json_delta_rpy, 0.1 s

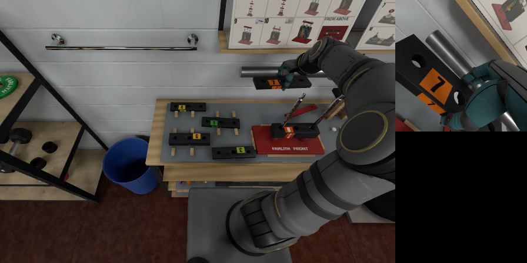R 517 -152 335, 0 -1 -100, 100 0 0, 46, tips 12 12 104, 17 69 105, 3 72 106. Base. Head 0 57. Camera 12 157 787, 54 0 -84, 0 -100 0

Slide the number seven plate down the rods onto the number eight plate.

{"arm": {"position": {"x": -7.4, "y": -19.6, "z": 9.5}, "grip": 0.38}}
